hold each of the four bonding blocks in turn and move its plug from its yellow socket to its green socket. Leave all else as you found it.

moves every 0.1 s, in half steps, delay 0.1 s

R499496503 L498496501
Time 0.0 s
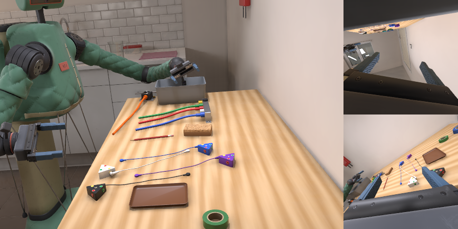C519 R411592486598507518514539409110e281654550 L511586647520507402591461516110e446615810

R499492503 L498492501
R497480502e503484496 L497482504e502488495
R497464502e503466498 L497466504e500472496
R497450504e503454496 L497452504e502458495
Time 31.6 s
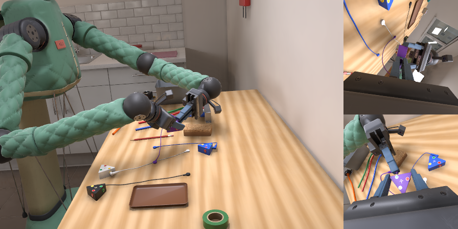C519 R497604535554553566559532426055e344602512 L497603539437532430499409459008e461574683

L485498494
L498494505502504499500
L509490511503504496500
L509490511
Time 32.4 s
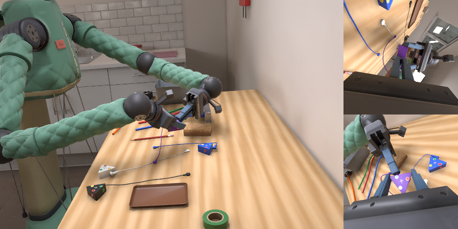C519 R498603536555552566558533426055e345603512 L498603539436533431497409459008e461573682

hold
hold
L501492506
L512486518
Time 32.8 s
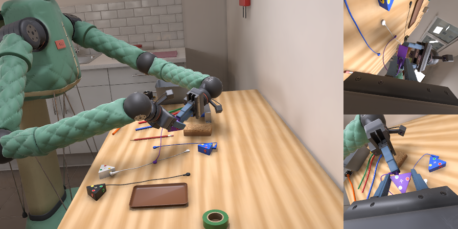C519 R498604536555552566558532426055e345603512 L498603540436533431497409459019e461572682

R503496498498502501500 L525480532
R521498484495512503500 L537474546e506476499
R540498469491522505500 L540474551e510472501
R553502455486530508500 L538476548
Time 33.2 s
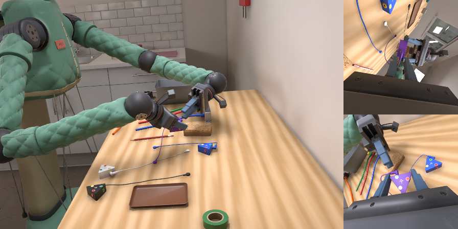C519 R501604534557554561554532422055e346602512 L505599546436533431497409459019e463571686

R559504449484532509500 L526482534
R559504446483534507500 L511488519
R559506446483536507500
R561506445483536507500e561494512
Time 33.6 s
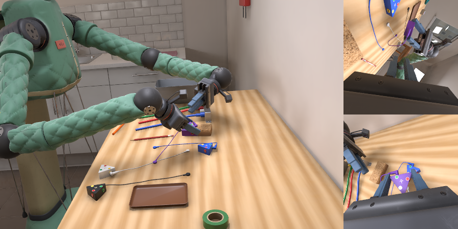C519 R514606523565563541533525409055e353597510 L509597552436533431497409459019e466569690

R561510445484536509500e569498517 L497494502
R559512449484536509500e571500520
R560516448483536510500
R556520448483536510500
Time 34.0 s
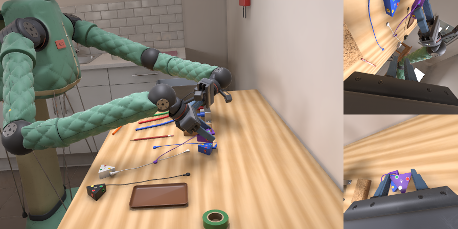C519 R527609511568571517508517402055e364596511 L509597552436533431497409459019e466569690

R556528448482536508500
R552538453483536507500
R542544460485532506500 L497496504
R528548475490524506500
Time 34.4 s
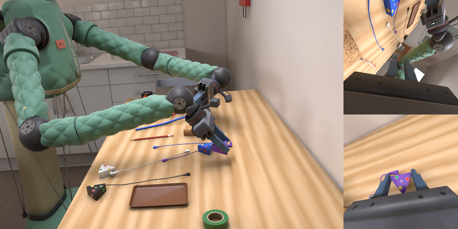C519 R538616500565576492482505402055e376595516 L509597552436533431497409459019e466569690

R514544488493514504500
R503528496
R497512499498502501512
hold
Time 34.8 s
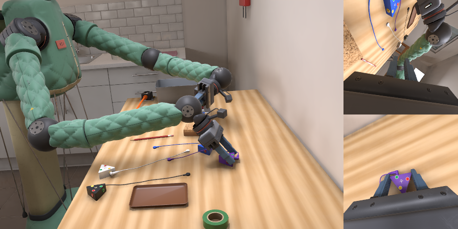C519 R541625497562577483474500404055e381597519 L509597552436533431497409459019e466569691

R499498503
hold
R499496503
hold
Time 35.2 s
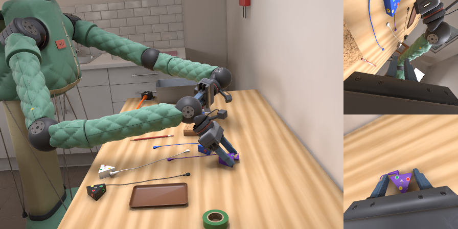C519 R541625497562577483473500404067e382598520 L510597552436533431497409459019e466569690

hold
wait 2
R483476507
R462458510
R433450503500502500500 L496494505
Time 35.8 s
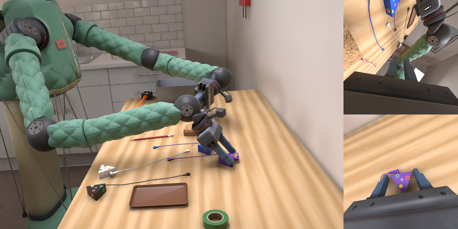C519 R539623498562577483473500404067e381597519 L510597552436533431497409459019e466569690

R411456492500506500493e438496471
R397462484501512502500e426496470
R394474482502516503500
R392480478502518503500
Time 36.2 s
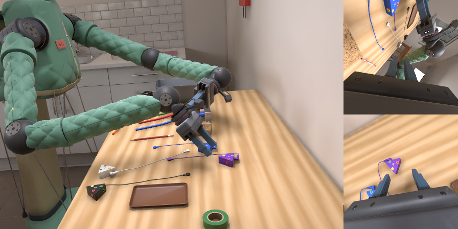C519 R521615496560577480468500405060e365595511 L509597552436533431497409459019e466569691

R391484476502518503500
R390484475503518505500
R391486474503518505500
R390488472502518503500
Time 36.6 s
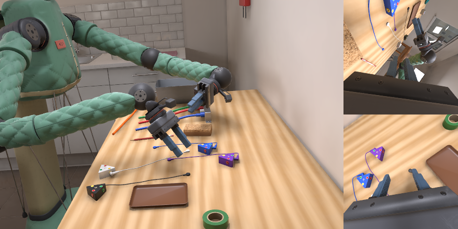C519 R499612491555579474456501410060e346589504 L509597552436533431497409459019e466569691

R393490473502516503500e419468481 L497496504
R392492471502518503500e420474488
R395494472503518505500e429512508 L495496503500498500500
R397496471503518505500e433528519 L476496495502492495500
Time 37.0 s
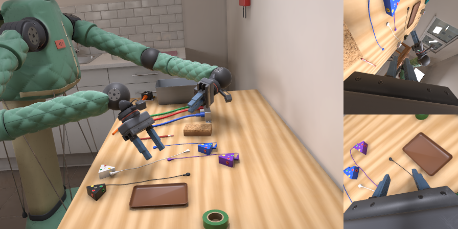C519 R477610486551580468445501416060e326581499 L509597552436533431497409459019e466569690

R394498470502518503500e428520519 L454496487502486487500
R391496469502518503500e425510517 L429494480504480482500
R389500470502518503500 L411494476503478477500
R391502465502518503500 L405494473503476477500
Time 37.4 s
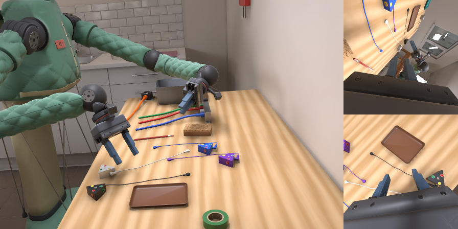C519 R456610479545582464436501423060e308584502 L499597548447541425494410456019e468573701

R392506462501520506500 L405492473503474477500e517484534
R407512465501518506500e444502518 L407494472503474477500e522460522
R430516468502514503500e458494512 L409494473502474476500e525436504
R458514478501508502500 L417494475502476478500e523420487
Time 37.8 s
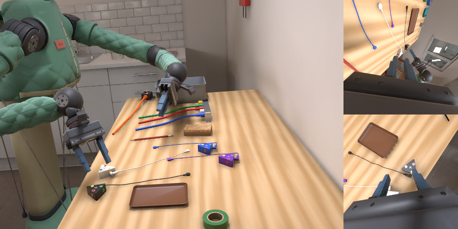C519 R436612472538583460427500432060e293588508 L479596542470550419487413452019e473569711

R480510488 L424494478504480482500
R495504496498502501500 L438494484503484485500
L461496492
R498496501500502500500 L487496501
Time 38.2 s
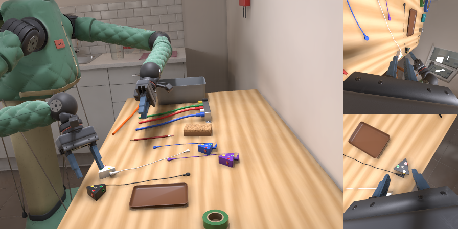C519 R432614469536584459425500434060e289588510 L465596537488554417483416448019e478550709

hold
hold
R509518491
R520540478500502500500
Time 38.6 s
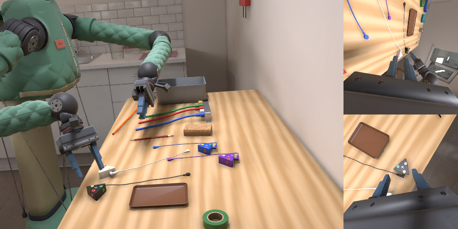C519 R433614469536584459425500434060e289588510 L465596537488554417483416448019e478550709

R520546475
R516538480
R509524488
R504510495
